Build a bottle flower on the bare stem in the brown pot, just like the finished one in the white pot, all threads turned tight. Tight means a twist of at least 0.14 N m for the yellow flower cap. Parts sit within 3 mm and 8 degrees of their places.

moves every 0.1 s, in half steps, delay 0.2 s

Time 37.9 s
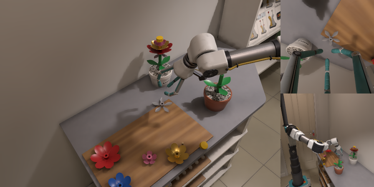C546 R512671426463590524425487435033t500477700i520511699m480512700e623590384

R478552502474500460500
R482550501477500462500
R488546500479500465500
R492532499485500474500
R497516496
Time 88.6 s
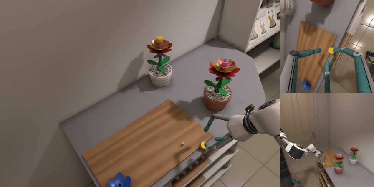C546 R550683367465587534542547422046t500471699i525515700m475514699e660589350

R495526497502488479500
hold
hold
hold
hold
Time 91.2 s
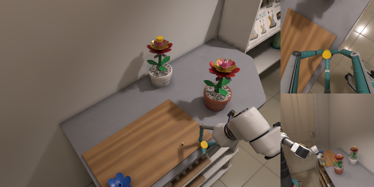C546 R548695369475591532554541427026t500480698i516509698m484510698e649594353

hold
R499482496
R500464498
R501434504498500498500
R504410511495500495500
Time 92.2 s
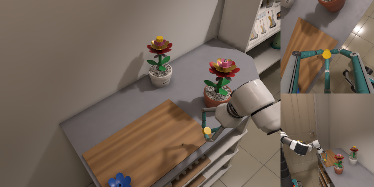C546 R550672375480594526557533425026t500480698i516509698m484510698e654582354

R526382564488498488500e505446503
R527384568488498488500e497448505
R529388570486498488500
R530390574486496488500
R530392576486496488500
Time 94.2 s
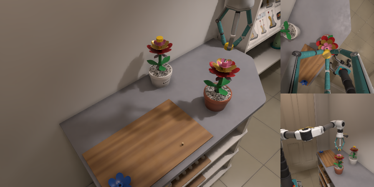C546 R573618426500600500564500423026t500480698i515509698m483510698e635558359

R499540494
R499546494
R499542494
R501534494
R501522494
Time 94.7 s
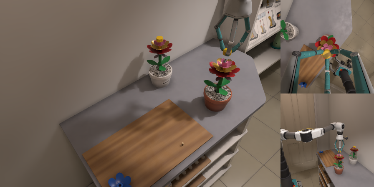C546 R573626426500600500564500423026t500480698i515509698m483510698e636562359

R499514494
R499510496
R499508496
R499508496
R501508496
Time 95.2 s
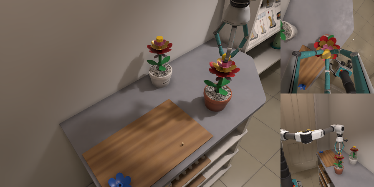C546 R572630426500600500564500423026t500480698i515509698m483510698e637563359

hold
hold
R499498496
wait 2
R499498496500546500500e498498500
R499498494502590500500
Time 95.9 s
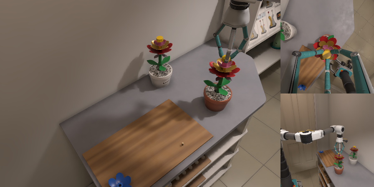C546 R573632426500600500564500423026t500479698i516509698m484510698e637564359

R499498494502624500500i487495495m509492497
R499498496500632500500e498502500
R497498496500636502500
R497498496500636500500
R497498496500636500500e494500501
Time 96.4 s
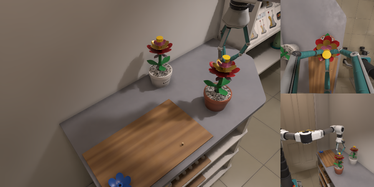C546 R572632425500600500498500400025t500479698i515509698m483509698e637564359

R497498496500636500500
R498498498500636500500
R498498498500636500500e492500501
R498498498500636500500
R498498498500636500500t500508499i488494496m511494497
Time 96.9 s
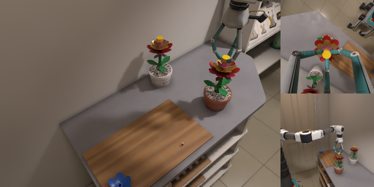C546 R572632426500600500414500449025t500479698i515509698m483509698e637564359

R500498498500636500500
R500498498500636500500
R500498498500638500500
R500498498500638500500e496494501
R502498498500636500500
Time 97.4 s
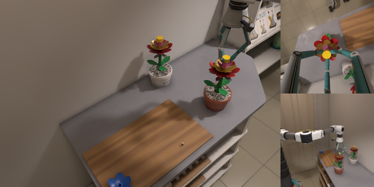C546 R572632426500600500411500546026t500479699i515508698m484510698e636564359

R502498498500636502500
R502500498500636502500
R502500498500636502500
R501498496500636500500m510492497
R501498496500636500500
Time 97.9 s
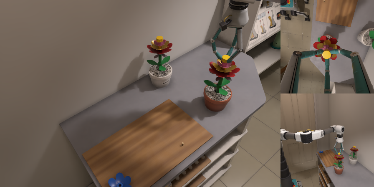C546 R572632426500600500493500600025t500479699i515509698m484510698e636564359

R501500496500636500500
R501498496500636500500
R501498496500636500500
R501500496502636500500
R501500494502636500500
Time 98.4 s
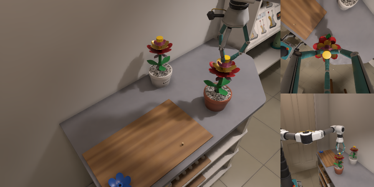C546 R572632426500600500581500559026t500480699i515509698m483509698e636565359

R501498494502630500500
R501498494500592500500
R499498496500548500500
Re500468500
Re500466500
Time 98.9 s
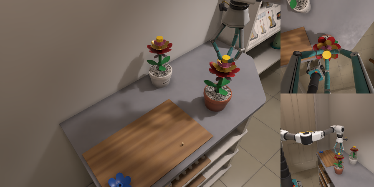C546 R573632426500600500597500475025t500480699i515509698m483509698e637567359

Re502466498
Re502466498
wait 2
Rt500504499i494497498m505496499
Rt500499500i500500501m500500501
Ri501500500m499500500
Rt500498500i501501500m499501500
Rt500498500i501501499m498501499
R501498496t500497500i502501500
Rt500498500
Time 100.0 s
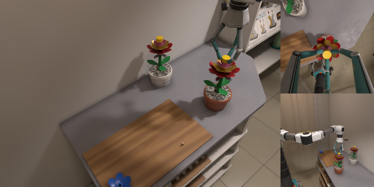C546 R572632426500600500596500472030t500478699i517510699m482511699e636567359

Ri503501500m498501500
R499496496500476500500i503502501m498501501
R499496496500432500500t500499500m498501501
R499496496500392500500
R499498496500370500500i501501500e498502498
R499496496500364500500
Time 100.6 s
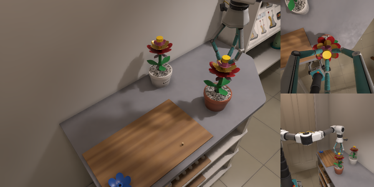C546 R573632426500600500600500495037t500475699i521512699m478512699e636567359

R499496496500362500500
R499496496500360500500e496498501
R499498496500360500500
R501496496500360500500
R501496496500360500500
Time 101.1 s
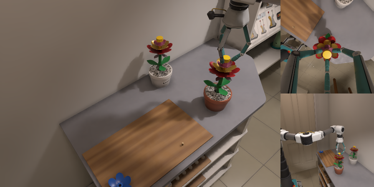C546 R572632426500600500557500582038t500474699i522513699m478512699e637567359

R501496496500362500500e498496500
R499498496500362500500
R500496498500362500500
R499496496500360500500
R499496496500360500500
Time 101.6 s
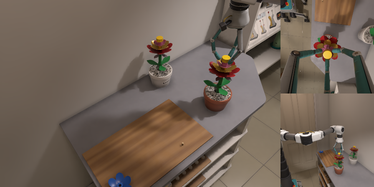C546 R572632426500600500458500591038t500474699i522513699m478512699e637566359

R499498496500360498500e494498499
R499498496500362498500
R499496496500362500500
R499496496500360500500
R499498496500360500500e494498501
